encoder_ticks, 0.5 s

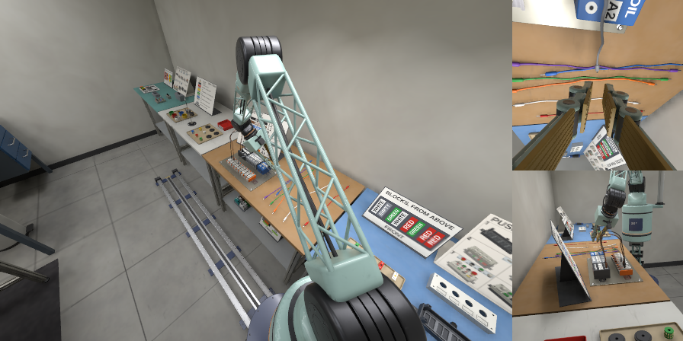R joints 3 60 85 -32 70 -5, 763 -204 132, -47 -48 -74, 46 -85 25, 18. Torso joints 228. Base. Head -20 44. Camera 57 182 861, 67 -25 -70, -34 -94 0
2080,2732,3011,1683,2843,1992,18,228,0,0,2048,1819,2549

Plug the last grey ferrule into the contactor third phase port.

2128,2787,2976,1704,2870,1785,18,228,0,0,2048,1820,2549
